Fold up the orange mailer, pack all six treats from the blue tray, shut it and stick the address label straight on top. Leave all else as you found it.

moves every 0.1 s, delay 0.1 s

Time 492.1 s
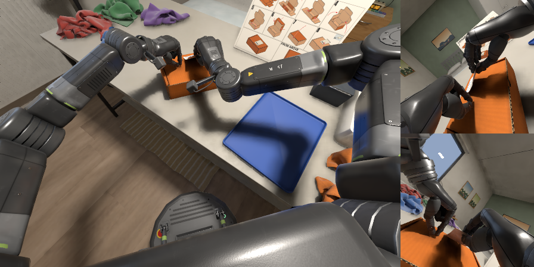C562 R499581376473564572478423560000t515540624i521551625m504553625r487547621l473549609e590540312 L480593378526591532442541429000t513459623i518448626m506456567r490459560l478459554e408571284

R498488504498502499500 Lm500500499l501500500
R498493499500502500500 Lt502494498i501508497m500500501r500500501
R499500494502503501500 Lm500499498r500499498l500499498
R500503492503503501500 Lt501498499i500503499
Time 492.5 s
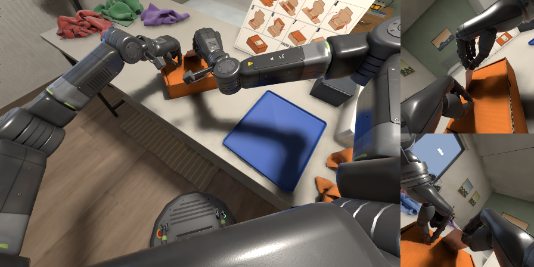C562 R498578377475566571479425562000t515541624i521551625m504553625r487547621l473549609e588537313 L480593378526591532442541429000t513458623i519449625m506456567r490459560l479460554e408571284

R501503492503503501500 Lm500500499r500500499l501500500
Lt501499499i500502499m500501501r500501501l501501501
Lm500501502r500501502l501501502
hold
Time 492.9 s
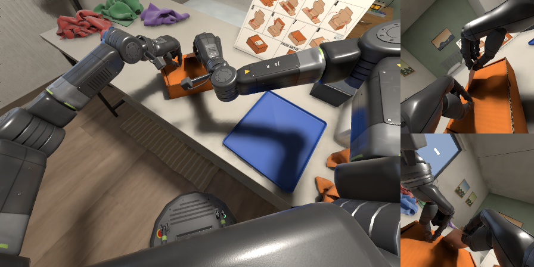C562 R498579375477563574482422560000t515541624i521551625m504553625r487547621l473549609e587539313 L480593378526591531442541429000t513459623i518448626m506456566r490459559l479460554e408571284

Ll500500501
hold
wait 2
R500500499
hold
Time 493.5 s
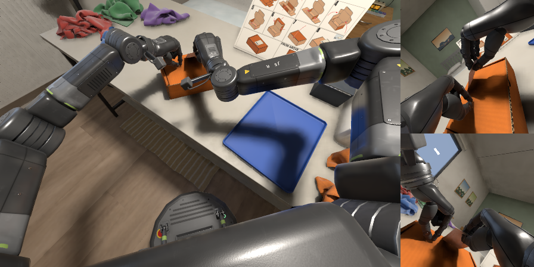C562 R498579375477563574482422560000t515541624i521551625m504553625r487547621l473549609e587539313 L480593378526591532442541429000t513459623i519448625m506456568r490459560l479460555e408571284

hold
hold
R500503496502501500500
R500508493503502501500t501507498i500494498e494506503
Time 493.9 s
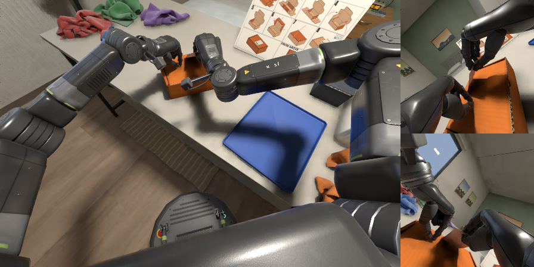C562 R499579375477563574482422560000t515541624i521551625m504553625r487547621l473549609e587540313 L480593378526591532442541429000t513459623i519448625m506456568r490459560l479460555e408571284

R500511491504502501500t500506498i500495498
R500511491504502501500m500498499
R500512492503502501500t500505498
R500511493i500496499 Lt501498500
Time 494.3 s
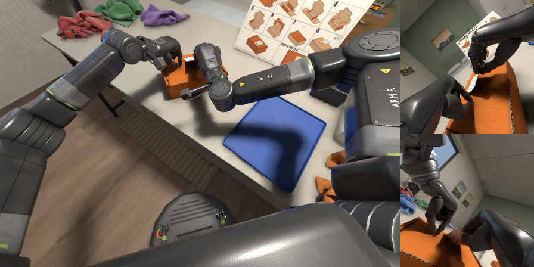C562 R499584372479559578485419557000t515540624i521551625m504553625r487547621l473549609e585543315 L480593378526591532442541429000t513459623i519449625m506456568r490459560l479460555e408571284

R500510495501501500500
R500510495501500500500
R500506497
Li500503499
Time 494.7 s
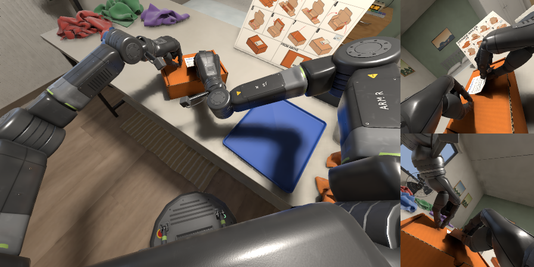C562 R499589370479557579486418556000t515540624i521551626m504553625r487547621l473549609e584548315 L480593378526591532442541429000t513459623i519448625m506456568r490459560l479460555e408571284

Lt501495498i500506498m500500501r500500501
Lt501498499i500503499m500499500r500499500
Lm500499500r500500499
R501499499t501505499 Lm500500499r500500499
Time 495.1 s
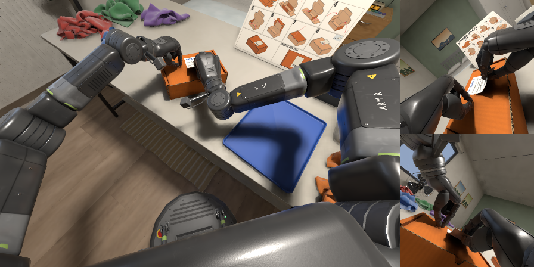C562 R499589370479557579486418556000t515540624i521551626m504553625r487547621l473549609e584548315 L480593378526591531442541429000t513459623i518449625m506456568r490458561l479460555e408571284

R502499500500498500500 Lm500501500
R502499500500496500500e505495498
R503498500500496500500 Lr500500501
R502498499500497500500
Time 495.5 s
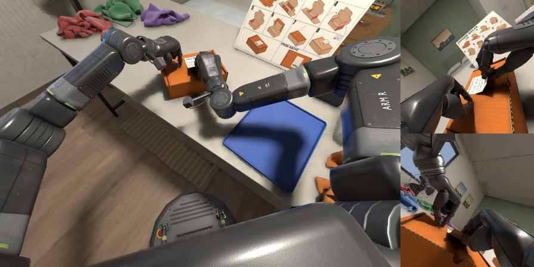C562 R500589370476557578484418555000t515540625i521551626m504553625r487547621l473549609e586547314 L480593378526591532442541429000t513459623i518449625m506456568r490459560l479460555e408571284

hold
hold
hold
R500499500500499500500
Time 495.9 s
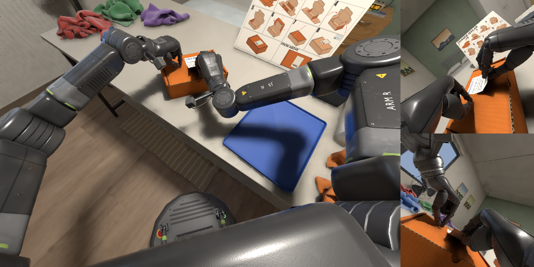C562 R500589370475557578483418555000t515540625i522551626m504553625r487547621l473549609e587546314 L480593378526591532442541429000t513459623i518449625m506457568r490459561l479460555e408571284

R501499500500497500500
R502499500
hold
hold
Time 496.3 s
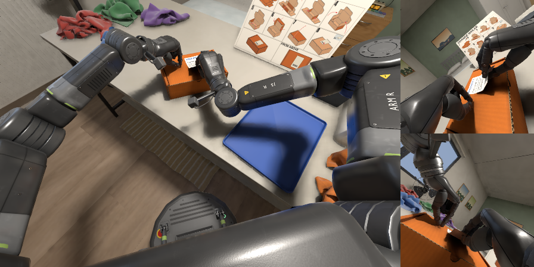C562 R501589371473558577482418555000t515540625i522551626m504553625r487547621l473549609e589546313 L480593378526591532442541429000t513459623i518449625m506457568r490459561l479460555e408571284

hold
Rt500503499i500498499m500499500
Rt500501500i500499500m500499500
Rt500499500i500501500m500501500r500501500l500501500 Li500502499
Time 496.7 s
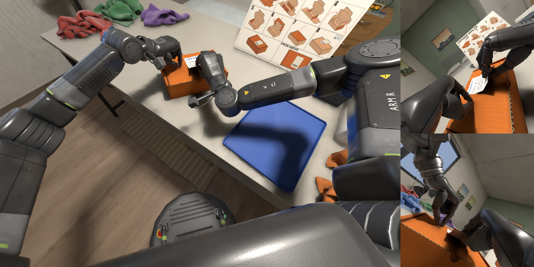C562 R501589371473558577482418554000t515540625i522551626m504553625r487547621l473549609e589546313 L480593378526591532442541429000t513459623i518449625m506457568r490459561l479460555e408571284

Rt500498500i500502500m500502500r500502500l500502500
Rt500497500i500503500m500503500r500503500l500503500
Rt500497500i500504500m500504500r500504500l500504500
Rt500492500i500509500m500507500r501506499l500510500
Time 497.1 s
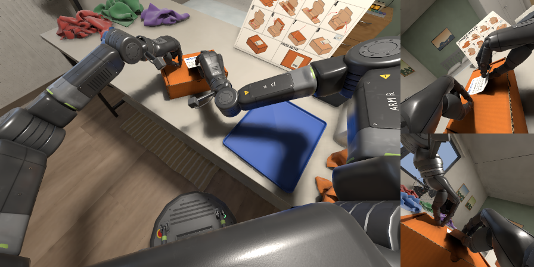C562 R501589371473558577482418555002t515537625i522554626m504555625r487549621l473552609e589546313 L480593378526591531442541429000t513459623i518448625m506457568r490459561l479460555e408571284

Ri500507500r500512501
Rt501494499r500508500l500505500
Rt501496499i499501500r500507501l500505500
Rl500503500
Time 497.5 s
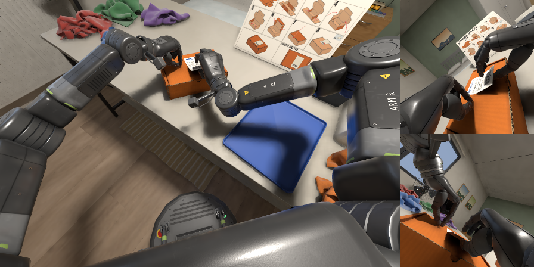C562 R501589371473558577482418554016t515530624i522561626m504561625r488559621l473560609e589546313 L480593378526591531442541429000t513459623i518448625m506457568r490459561l479460555e408571284

Rt500499500
Rt500501500
Rt500502500
Rt500503500
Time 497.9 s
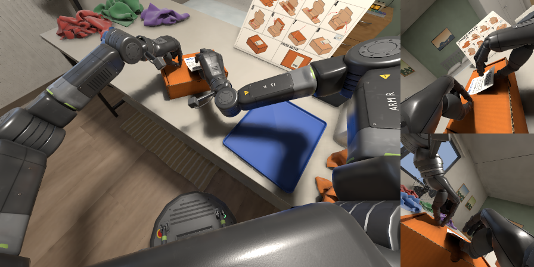C562 R501589371473557577482418554018t515529624i521561626m504561626r488562622l473563609e589546313 L480593378526591531442541429000t513459622i518448625m506457568r490459561l479460555e408571284

hold
hold
Rt501502501
hold
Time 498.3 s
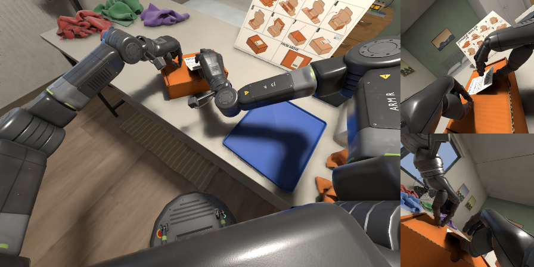C562 R501589371473558577482418554015t515531624i521561626m504561626r488562622l473563609e589546313 L480593378526591532442541429000t513459622i518448625m506457568r490459561l479460555e408571284

R500499497
R501499494t500501500
R502499492
R503498490t500500499
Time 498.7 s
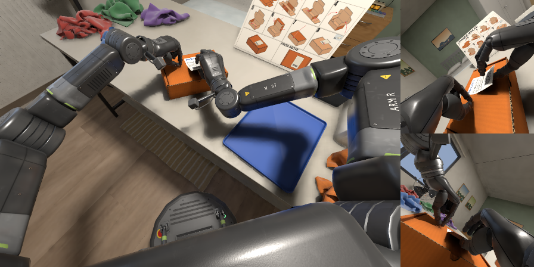C562 R501589369473558577482418555014t515532625i521561626m504561626r488562622l473563609e589546313 L480593378526591531442541429000t514459622i518448625m506457568r490459561l479460555e408571284

R503497488
R504496486t500499499
R504496488
R502497493
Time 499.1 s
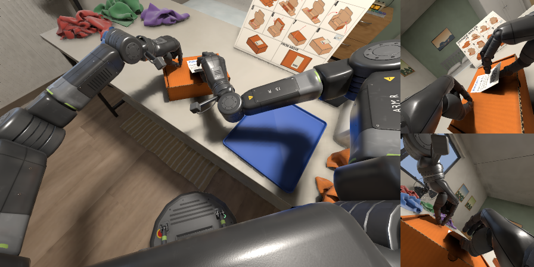C562 R502588365473558577482418554014t516532624i521561626m504561626r488562622l473563609e591547312 L480593378526591531442541429000t514459622i518448625m506457568r490459561l479460555e408571284

Rt499501501
R499499499
Re497497501
hold
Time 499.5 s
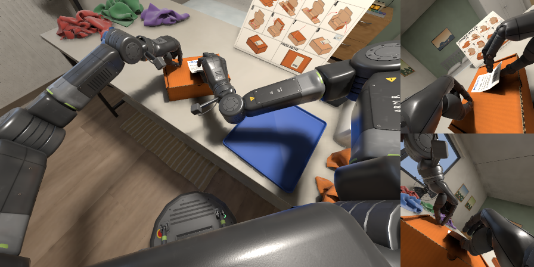C562 R503588364473558577482418555014t515532625i521561626m504561626r488562622l473563609e592547311 L480593378526591531442541429000t514459622i518448625m506457568r490459561l479460555e408571284

hold
hold
hold
L500492500
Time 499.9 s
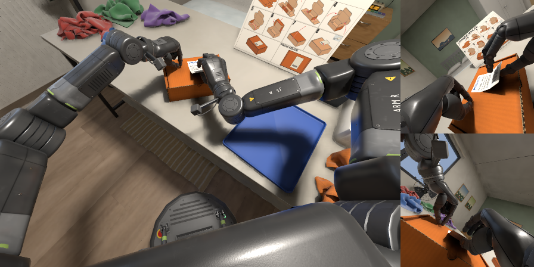C562 R503588364473558577482418554013t515533625i521561626m504561626r488562622l473563609e591546312 L480593379526591531442541429000t513459622i518448625m506457568r490459561l479460555e408572285

L502485501
L512484503500502500500
L522489505500504500500
L530493507500506500500
